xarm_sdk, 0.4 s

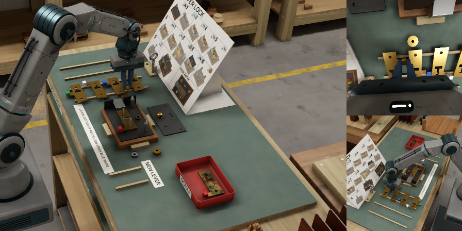R 553 239 923, 0 0 -100, -100 4 0, 11. Base. Camera -87 -1337 2104, 37 70 -61, 90 -43 6
arm.set_servo_cartesian([552.5, 239.3, 922.6, -179.9, 0.2, -92.5])
arm.set_gripper_position(87)
base.move(0.0, 0.0, 0.0)

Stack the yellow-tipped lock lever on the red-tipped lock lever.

arm.set_servo_cartesian([553.0, 238.5, 932.4, -179.9, 0.2, -92.5])
arm.set_gripper_position(2)
